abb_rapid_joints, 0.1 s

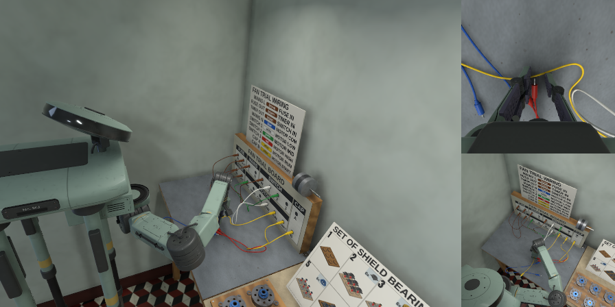R joints 76 105 -77 128 -64 86 133, 572 -24 23, -3 12 -99, 98 20 -1, 26. Torso joints 529. Base. Camera 185 -874 867, 40 79 -46, 90 -42 7
MoveAbsJ [76.1,105.2,-76.5,128.4,-64.2,86.0,132.6], vmax, fine, tool0;
g_MoveTo 25.9;
Set_torso [528.9];
Set_base [0.0,0.0,0.0];

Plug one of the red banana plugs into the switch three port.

MoveAbsJ [75.1,105.9,-77.5,126.7,-64.5,85.2,135.3], vmax, fine, tool0;
